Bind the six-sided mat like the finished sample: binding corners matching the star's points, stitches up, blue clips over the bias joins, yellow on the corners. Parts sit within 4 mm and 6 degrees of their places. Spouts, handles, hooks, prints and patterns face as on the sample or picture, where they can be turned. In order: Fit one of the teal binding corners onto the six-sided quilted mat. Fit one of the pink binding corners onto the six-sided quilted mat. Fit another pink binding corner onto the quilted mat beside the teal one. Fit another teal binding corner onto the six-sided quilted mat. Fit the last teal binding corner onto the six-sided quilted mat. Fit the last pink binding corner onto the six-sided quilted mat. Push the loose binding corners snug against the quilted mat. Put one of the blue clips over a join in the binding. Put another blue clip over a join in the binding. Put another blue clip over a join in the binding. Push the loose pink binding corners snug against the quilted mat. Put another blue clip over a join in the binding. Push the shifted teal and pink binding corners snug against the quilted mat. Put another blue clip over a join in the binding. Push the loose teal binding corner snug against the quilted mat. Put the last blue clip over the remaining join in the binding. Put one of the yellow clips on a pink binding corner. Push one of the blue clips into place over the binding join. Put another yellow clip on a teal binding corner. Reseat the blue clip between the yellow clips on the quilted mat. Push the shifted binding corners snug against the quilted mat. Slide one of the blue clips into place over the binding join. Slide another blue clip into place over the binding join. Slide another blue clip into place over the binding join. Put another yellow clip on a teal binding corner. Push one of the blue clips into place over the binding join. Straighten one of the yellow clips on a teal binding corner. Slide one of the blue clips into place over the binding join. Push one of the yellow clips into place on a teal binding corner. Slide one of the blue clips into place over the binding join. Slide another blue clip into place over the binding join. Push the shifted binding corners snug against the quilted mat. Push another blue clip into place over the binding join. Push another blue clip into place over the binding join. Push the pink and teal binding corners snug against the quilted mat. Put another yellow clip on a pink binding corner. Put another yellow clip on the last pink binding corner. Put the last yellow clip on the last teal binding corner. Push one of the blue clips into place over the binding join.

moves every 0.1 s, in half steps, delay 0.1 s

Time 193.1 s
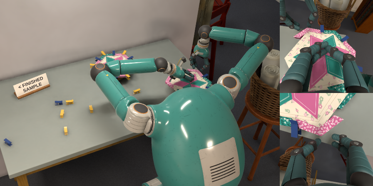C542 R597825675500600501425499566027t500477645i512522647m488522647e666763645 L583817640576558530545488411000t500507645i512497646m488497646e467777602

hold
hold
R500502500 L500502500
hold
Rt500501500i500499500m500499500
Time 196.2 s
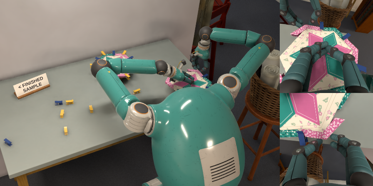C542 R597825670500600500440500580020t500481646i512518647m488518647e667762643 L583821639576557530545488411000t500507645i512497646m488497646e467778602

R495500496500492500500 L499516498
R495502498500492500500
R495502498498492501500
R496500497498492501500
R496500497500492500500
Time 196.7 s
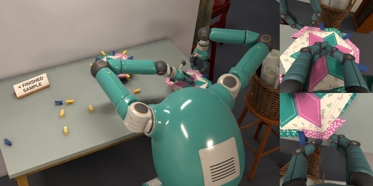C542 R596825669500600500434500575020t500481646i512518647m488518647e667762644 L583821639576557531544488411000t500507645i512497646m488498645e467779602

R495500496500492500500
R495500496500492500500
R496500497500492500500
R495500498500492500500
R495500498500492500500
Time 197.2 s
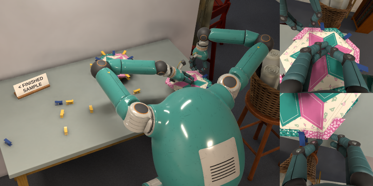C542 R594825668500600500428500569020t500481646i512518647m488518647e666762645 L583821639576557531544488411000t500507645i512497646m488498645e467779602

R496500497500492500500
R496500497500494500500
hold
L499512498
R501500506 L499498498
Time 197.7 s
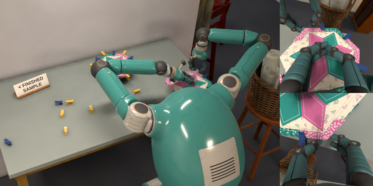C542 R594825668500600500425500566020t500481646i512518647m488518647e665762645 L583821639576557531544488411000t500507645i512497646m488498645e467778602

R503500510i500499499 L501484497e502478499
R505500509e501498497 L499482498e502478495
Re499494498 L500488500
R500498500 L500496500
hold
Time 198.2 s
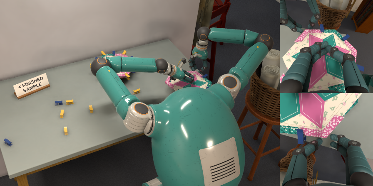C542 R594825669500600500425500566019t500481646i512517646m488518647e665762645 L583818639576558530545488411000t500507645i512497646m488497646e467775602

Ri500501501
R501500502t500505500i500497501m500496500 L498498501
R504496507i500496500m500495500 L494494501497500504500t500502500i500497500m500497500
R504490512t500506500i500495500 L483490502497500511500t500508500i500490500m500490500
R502478504498502505500t500506500i500494500m500495500 L461490503493502524500t500512501i500485501m500485501
R495468491494504510500t500505500i500495500m500495500 L440490503487502539500t500511501
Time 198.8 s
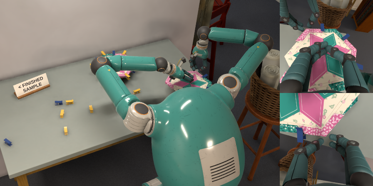C542 R595824671500600500425500566010t500486646i512514647m488514647e666762644 L581817639573562529545489411001t500511645i512493646m488492646e467769600

R490472473486512521500t500506500i500495500m500495500 L422494503484504550500i500491500
R484484458478518530500t500506500i500494500m500495500 L415500503480506556500t500503500
R479490445469522539500i500495500m500495500 L412504505477506558500
R476492438463526545500t500502499i500499499m500499499 L412508505478506560500e536454503
R475492436459526545500t500508496i500494497m500493497 L415514503479506557500e541462508
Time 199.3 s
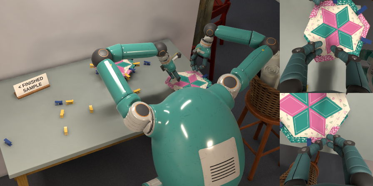C542 R590818660473595483436495577000t500494646i512506647m488507647e675765636 L558818640536592513545495411021t500519646i512482646m488482647e471756598

R475492436456526544500t500517491i500487494m500487494 L425518504480504552500e541476512
R475492436456522540500t500525485i500480490m500480490 L448526505486504537500e535492515
R478494442456520537500t500518489i500485493m500485493 L472528504490502524500
R481496453464514531500t500511494i500491496m500491496 L499524503495500512500
R486500466473510521500t500504498i500497499m500497499 L516516505
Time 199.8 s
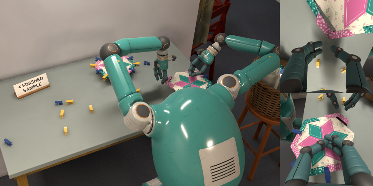C542 R583815643436566461454508589000t500499643i512503645m488503645e684769625 L543824641502600499542498409021t500520646i512481646m488482647e480754602

R492512481486504512500t500498501i500501501m500501501 L515510503501500502500
R496520493494502506500
R499516498i500501500m500501500
hold
hold
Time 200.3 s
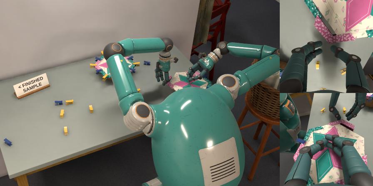C542 R581818640430557458456512589000t500497645i512505646m488505646e684769625 L546826641501600499542499409021t500520646i512481646m488482647e482754603

Rt500500499i500499500
R500502500m500499500
R502508499 L504500495
R503514501 L507502492
R503516501t500501500 L510502490
R501516502 L509502488
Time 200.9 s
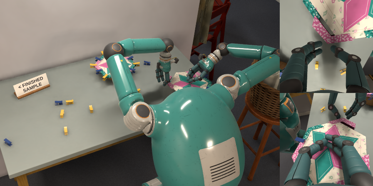C542 R582821640430557457456513589000t500496644i512504646m488505646e684769625 L547826640501600500542499409021t500520646i512481646m488482647e482754603

R501516502 L509502488
R503516501 L509500486
L509500488
R504514498 L508500489
L507500492
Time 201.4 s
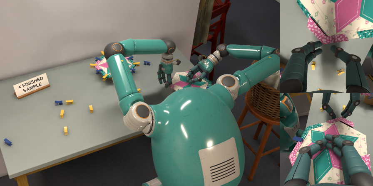C542 R581821640429556458456512589000t500496645i512504646m488503645e684769625 L549826636501600500542499409021t500520646i512481646m488482647e483753603

Rm500502501 L505498493
L507500492
Rt500501499 L509500491
Ri500499499 L511500492
L512500493
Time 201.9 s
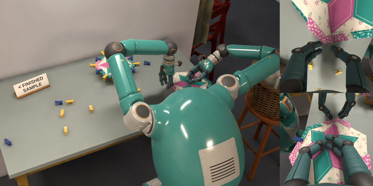C542 R581822640429556458456512589000t500496644i512504646m488503644e684769625 L551826634501600500542499409021t500520646i512481646m488482647e483753603

Rm500502502 L511502494
Rt500501500 L509502495
Rm500503502 L506500499
R504512498
R504496498t500500499i500499500 L495500503i500501500
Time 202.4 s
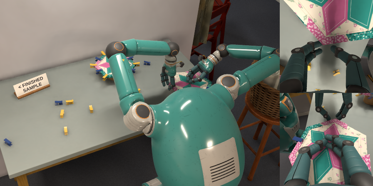C542 R581822640429556458456512589000t500495644i512504646m488503644e684769625 L552826632501600500542499409021t500520646i512480647m488482647e484753603

R504482498 L489500506
R502482499
R500490500
Rt500501500
hold
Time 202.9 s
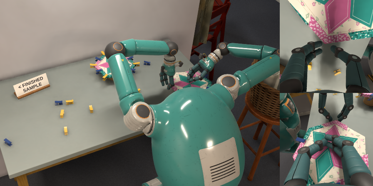C542 R582819640430557458456512589000t500495644i512504646m488505646e684769624 L551826633501600500542499409021t500520646i512481646m488482647e483753603

Rm500499500 L497500499t500503500i500497500m500496499
L493496499
L487492498t500503500m500497500e491490491
L485478497e489484488
L482468496e482484484
L459474491500498500500e464488476
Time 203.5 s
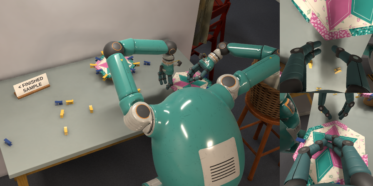C542 R582819640430557458456512589000t500495644i512504646m488505646e684769624 L548822633501600500542499409027t500523646i512479646m488478647e481750600

L429488486500496500500e440494464
Rm500499500 L402498483500494500500e421500450
L384502479500492500500e412506438
L376504476498492501500e409510429
Rm500498499 L375504475498492501500e414512421
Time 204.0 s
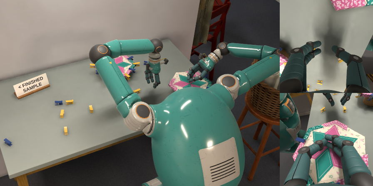C542 R582819640430557458456512589000t500495644i512504646m488505646e684769624 L525820629501600500547500412027t500523646i512479646m488478647e460750586

L376504476498492501500e421518418
Rt500502500 L376504476500492500500e431520415
L376502476500492500500e441516412
L376502476499492503500e451516413
L376504476499492503500e460518417
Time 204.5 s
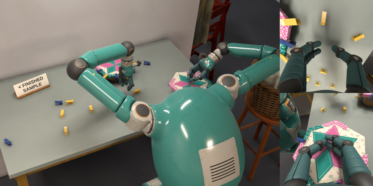C542 R582819640430557458456512589000t500495644i512504646m488504646e684769624 L495821623502600500553499415027t500523646i512479646m488478647e444754567

L376504476498492501500e466520421
L376504476500492500500e473518426
L376508476501494502500
L376508476499494503500
L374510477499492503500
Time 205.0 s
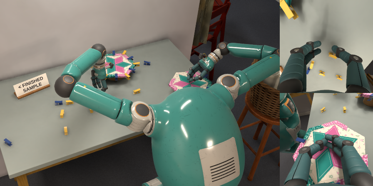C542 R582819640430557458456512589000t500496645i512504646m488504646e684769624 L458822616501600500559500419027t500523646i512479646m488478647e434761544

L376512476501492502500
L376514476501492502500
L376516476500492500500e498508479
L381518478498492501500
L394518480499494503500
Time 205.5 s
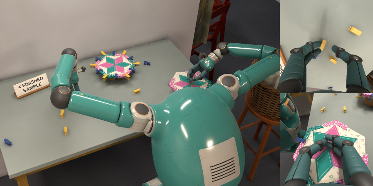C542 R582819640430557458456512589000t500496645i512504646m488504646e684769624 L428825611501600500564499423027t500523646i512479646m488478647e433764536

L414520483499496503500
L444518489501496502500
L472516495
L490510499
hold
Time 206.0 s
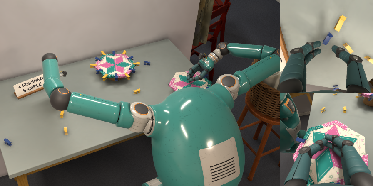C542 R582819640430557458456512589000t500496645i512504646m488504646e684769624 L408830607501600500567499426027t500523646i512478646m488478647e432766537

hold
hold
hold
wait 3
L501508502500496500500
L501518502500494500500
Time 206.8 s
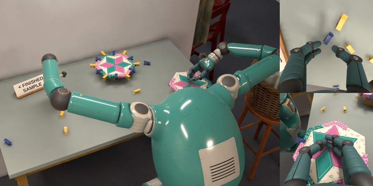C542 R582819640430557458456512589000t500496645i512504646m488504646e684769624 L408831607500600500568500426027t500523646i512478646m488478647e432767537

L503530501
L500536500
L500532500
L500520500
L500508500
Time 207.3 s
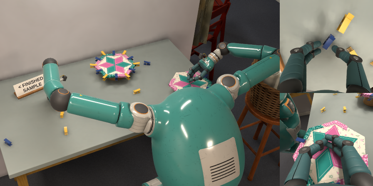C542 R582819640430557458456512589000t500496645i512504646m488504646e684769624 L408838608500600500569500428027t500523646i512478646m488478647e432768537

hold
hold
Lt500495500i500504500m500505500
L498502501i500505500m500506500
Lt500495500
Lt500495500i500505500m500506500
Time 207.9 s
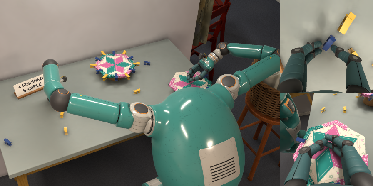C542 R582819640430557458456512589000t500496645i512504646m488504646e684769624 L408839608500600500569500428020t500519646i512482647m488482647e432769537

Lt500495500i500505500m500506500
Lt500495500i500505500m500506500
Lt500495500i500505500m500506500
Lt500495500i500505500m500506500
Lt500495500i500505500m500506500
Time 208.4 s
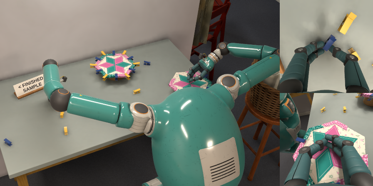C542 R582819640430557458456512589000t500496645i512504646m488504646e684769624 L408839608500600500569500428007t500512646i512488647m488489647e432769537

Lt500495500i500505500m500506500
Lt500495500i500505500
Lt500497499i500503499m500502499
Lt500495497i500505497m500502498
hold
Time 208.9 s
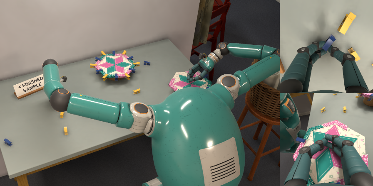C542 R582819640430557458456512589000t500496645i512504646m488504646e684769624 L408839608500600500569500428000t500509646i512491648m488495647e432769537

L500500500t500493497i500508497m500504498
L500490500m500503499
L502476499
L516466500501498502500
L538464502501496502500e504482486
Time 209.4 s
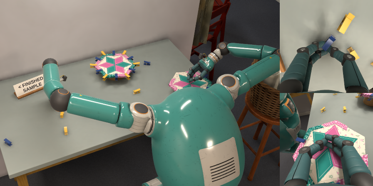C542 R582819640430557457456512589000t500496645i512504646m488504646e684769624 L409836607500600500569500428000t500507645i512490647m488497645e432768536

L568470504501494502500e505480484
L596476505500492500500
L615482506500490500500
L620484508503490501500
L625486508503488501500
